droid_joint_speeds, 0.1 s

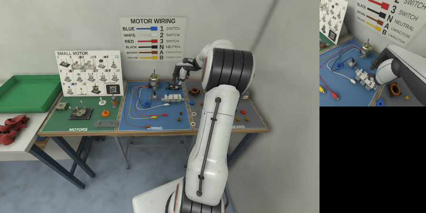R joints 33 31 86 29 58 -67, 684 -225 126, -4 34 -94, 100 -1 -5, 4, tips 21 48 177, 22 85 178, 9 61 104, -14 57 93, -30 56 84. Torso joints 500. Base. Camera 17 127 717, 64 -24 -73, -35 -94 0

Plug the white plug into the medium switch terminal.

[-0.30, -0.28, 0.19, -0.72, -0.41, 0.59, 0.97, 0.000, 0.000, 0.000, 0.000, 0.000, 0.000, 0.000, 0.000, 0.000, 0.000, 0.000, 0.000, 0.000, 0.000, 0.000, 0.000, 0.000, 0.000, 0.00]
